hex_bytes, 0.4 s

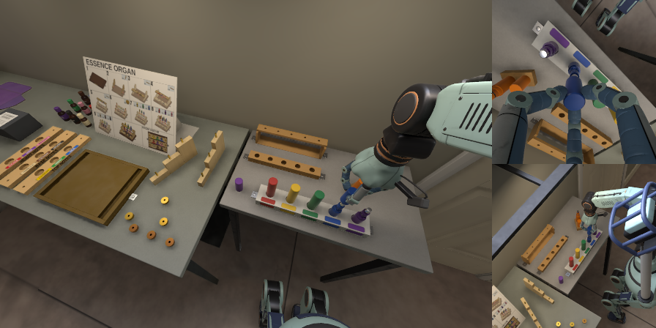R 276 426 222, 0 100 -1, -99 1 11, 20, tips 0 -18 145, 16 9 146, -15 10 145. Base. Camera 594, 0 81 59, 100 0 0

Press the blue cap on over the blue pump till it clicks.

80F7F58747EB81E800F60800800800800800800800800800800800800
